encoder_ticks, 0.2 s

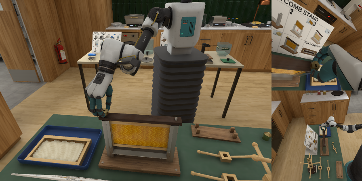R joints 35 31 89 12 -90 27, 550 -474 253, 1 1 -100, 84 -54 0, 22, tips 15 29 124, 24 67 125, 6 66 125, -10 40 60, -21 39 54. Torso joints 414. Base. Camera 1013 -395 599, -86 7 -50, 9 100 -2
2442,2400,3060,2188,1019,2350,22,15,29,124,24,67,125,6,66,125,-10,40,60,-21,39,54,414,0,0,2048

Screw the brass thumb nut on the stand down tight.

2512,2296,2957,1920,939,2581,7,18,48,118,23,57,122,5,59,121,-10,41,57,-21,40,52,414,0,0,2048
